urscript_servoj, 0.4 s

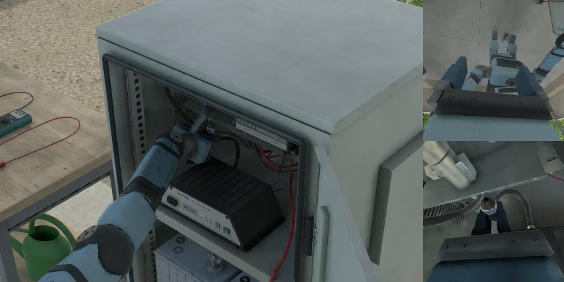R joints 99 -7 -122 30 68 -27 -106, 963 9 103, 91 14 -38, 7 -98 -20, 14. L joints 169 19 -138 66 -24 115 -150, 452 238 569, 0 0 -100, 0 -100 0, 94. Torso joints 463. Camera -56 -971 1020, 61 58 -55, 68 -73 -3
servoj([1.7225, -0.1254, -2.1213, 0.5280, 1.1829, -0.4756, -1.8546]) # right
rq_move(218) # right
servoj([2.9471, 0.3249, -2.4148, 1.1591, -0.4132, 2.0155, -2.6207]) # left
rq_move(0) # left
set_torso([0.463])

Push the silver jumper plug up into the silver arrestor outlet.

servoj([1.6826, -0.1816, -2.0465, 0.3789, 1.3240, -0.5018, -2.0996]) # right
rq_move(254) # right
servoj([2.9468, 0.3237, -2.4141, 1.1586, -0.4128, 2.0156, -2.6199]) # left
